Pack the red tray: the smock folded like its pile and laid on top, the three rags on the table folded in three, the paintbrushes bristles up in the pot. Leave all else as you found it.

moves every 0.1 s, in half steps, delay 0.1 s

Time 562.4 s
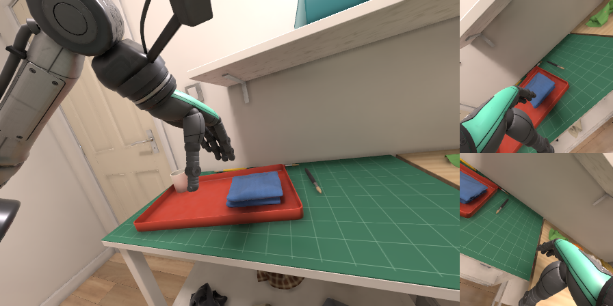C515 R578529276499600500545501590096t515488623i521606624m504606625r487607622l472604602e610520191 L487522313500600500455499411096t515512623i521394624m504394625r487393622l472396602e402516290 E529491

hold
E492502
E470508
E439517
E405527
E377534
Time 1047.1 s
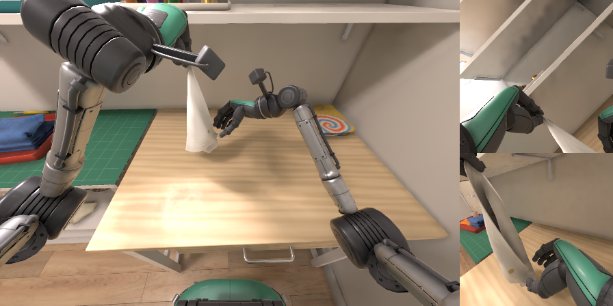C547 R493575345434571475464500593036t515521624i521572625m504572625r487573621l473575609e569586272 L475526343496570571483569430000t515459625i522448626m505452624r487453622l473451609e414569279 E500536

R538518506
R524510503
R510502501
hold
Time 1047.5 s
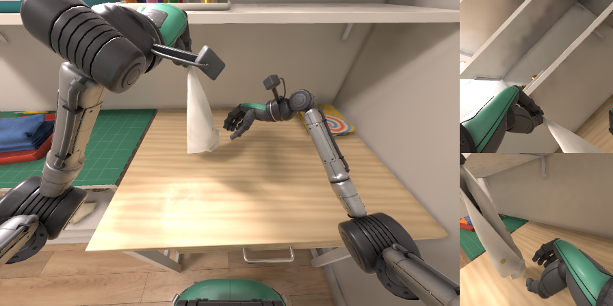C547 R500579346434571475464500593036t515521624i521572625m504572625r487573621l473575609e572587270 L475526343496570571483569430000t515459625i522448626m505452624r487453622l473451609e414569279 E500536

hold
hold
hold
hold
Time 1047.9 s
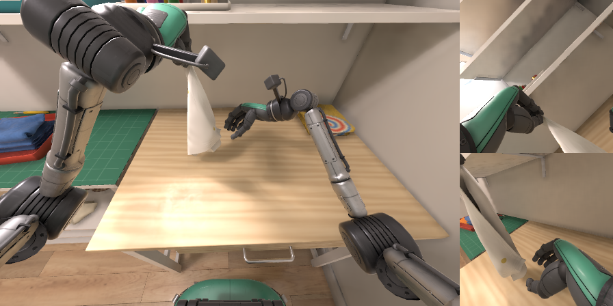C547 R500579347434571475464500593036t515521624i521572625m504572625r487573621l473575609e573587270 L475526343496570571483569430000t515459625i522448626m505452624r487453622l473451609e414569279 E500536

hold
hold
hold
hold
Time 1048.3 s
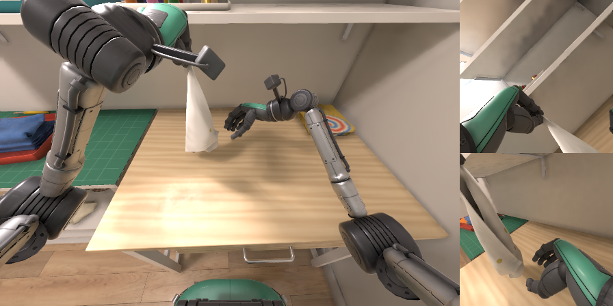C547 R500579347434571475464500593036t515521624i521572625m504572625r487573621l473575609e573587270 L475526343496570571483569430000t515459625i522448626m505452624r487453622l473451609e414569279 E500536

hold
hold
hold
hold
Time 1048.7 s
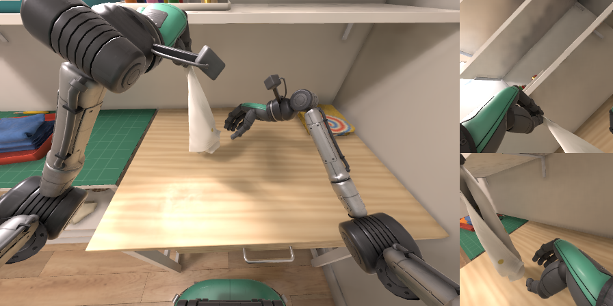C547 R500579347434571475464500593036t515521624i521572625m504572625r487573621l473575609e573587270 L475526343496570571483569430000t515459625i522448626m505452624r487453622l473451609e414569279 E500536

hold
hold
hold
hold
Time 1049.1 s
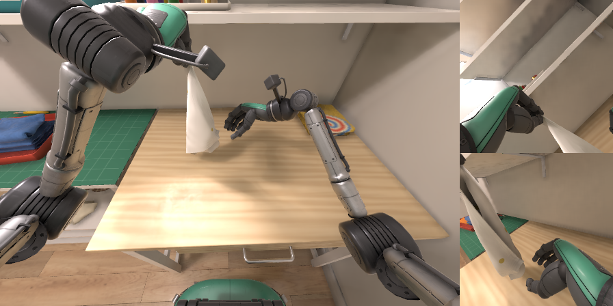C547 R500579347434571475464500593036t515521624i521572625m504572625r487573621l473575609e573587270 L475526343496570571483569430000t515459625i522448626m505452624r487453622l473451609e414569279 E500536

hold
hold
hold
hold
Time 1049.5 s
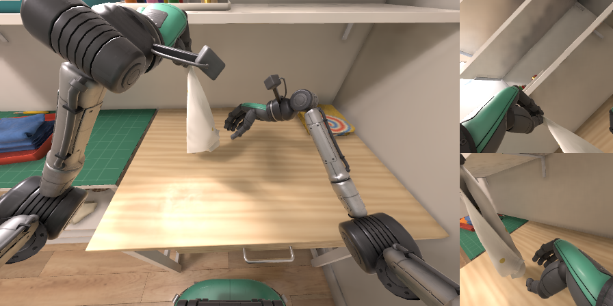C547 R500579347434571475464500593036t515521624i521572625m504572625r487573621l473575609e573587270 L475526343496570571483569430000t515459625i522448626m505452624r487453622l473451609e414569279 E500536

hold
hold
hold
hold
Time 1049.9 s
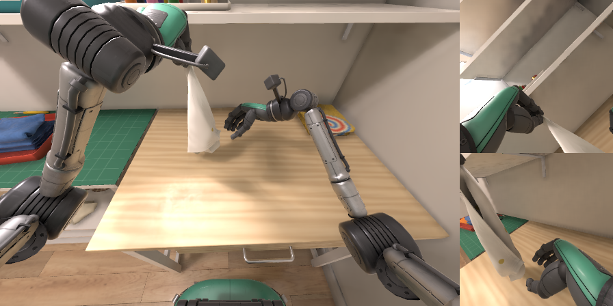C547 R500579347434571475464500593036t515521624i521572625m504572625r487573621l473575609e573587270 L475526343496570571483569430000t515459625i522448626m505452624r487453622l473451609e414569279 E500536

hold
hold
hold
hold
